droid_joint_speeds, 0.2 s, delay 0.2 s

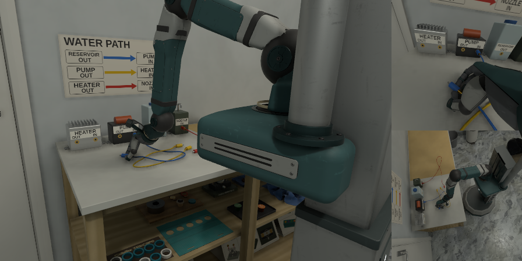R joints -5 57 114 -39 47, 617 81 -3, 29 47 -84, 85 -52 0, 7, tips 18 30 106, 19 60 108, 6 43 74. Torso joints 670. Base. Camera -191 512 338, 69 -68 -25, -70 -72 2

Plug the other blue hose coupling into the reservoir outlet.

[0.00, 0.00, 0.00, 0.00, 0.00, 1.00, 0.003, 0.017, -0.008, 0.003, -0.013, -0.007, 0.000, 0.000, -0.007, 0.000, 0.000, 0.000, 0.00]
